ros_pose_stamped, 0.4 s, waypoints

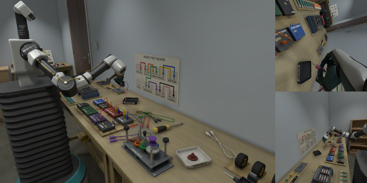R 525 -372 170, 54 12 -83, -9 99 9, 0, tips 19 36 106, 19 56 108, 7 45 63, -10 43 56, -22 42 51. Base. Camera -88 -1488 533, 53 79 -31, 83 -56 -3
pose: {position: {x: 0.5253, y: -0.3721, z: 0.1699}, orientation: {x: -0.033, y: 0.957, z: 0.055, w: 0.284}}
gripper: {position: 0.0000}
thumb: {thumb_x: 0.0192, thumb_y: 0.0363, thumb_z: 0.1060}
index: {index_x: 0.0186, index_y: 0.0561, index_z: 0.1083}
middle: {middle_x: 0.0066, middle_y: 0.0448, middle_z: 0.0627}
ring: {ring_x: -0.0099, ring_y: 0.0433, ring_z: 0.0560}
little: {little_x: -0.0218, little_y: 0.0420, little_z: 0.0510}
base: {forward: 0.0000, left: 0.0000, turn_left: 0.000}

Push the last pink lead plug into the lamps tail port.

pose: {position: {x: 0.5215, y: -0.3670, z: 0.1729}, orientation: {x: -0.121, y: 0.926, z: 0.075, w: 0.349}}
gripper: {position: 0.0006}
thumb: {thumb_x: 0.0204, thumb_y: 0.0492, thumb_z: 0.0980}
index: {index_x: 0.0215, index_y: 0.0431, index_z: 0.1002}
middle: {middle_x: 0.0066, middle_y: 0.0458, middle_z: 0.0607}
ring: {ring_x: -0.0109, ring_y: 0.0443, ring_z: 0.0540}
little: {little_x: -0.0214, little_y: 0.0415, little_z: 0.0505}
base: {forward: 0.0000, left: -0.0001, turn_left: 0.000}
